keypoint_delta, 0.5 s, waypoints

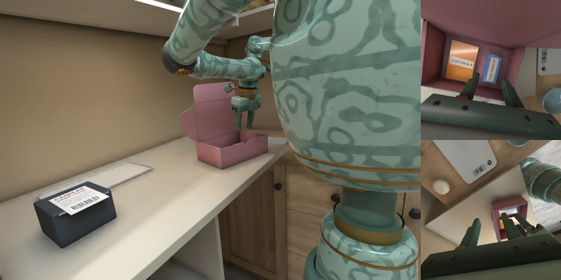R 172 66 994, -18 97 -16, 58 -3 -82, 46. L 112 173 832, -12 97 19, 80 -1 59, 49. Base. Camera 1145, -2 25 97, 100 10 0

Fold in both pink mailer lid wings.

R500500500 L390442437473504483529504459 B500500500
